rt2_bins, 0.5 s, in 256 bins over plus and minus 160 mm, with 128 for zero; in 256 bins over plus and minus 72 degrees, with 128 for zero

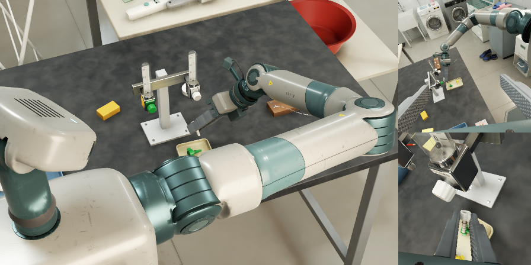R 543 -480 88, 40 52 -76, 30 -85 -43, 18. L 467 60 584, -21 -83 -52, -95 31 -11, 128. Camera -565 27 1329, 63 -29 -72, -43 -90 -1

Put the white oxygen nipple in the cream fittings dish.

0 109 129 111 105 152 73 255 128 128 128 128 128 128 0
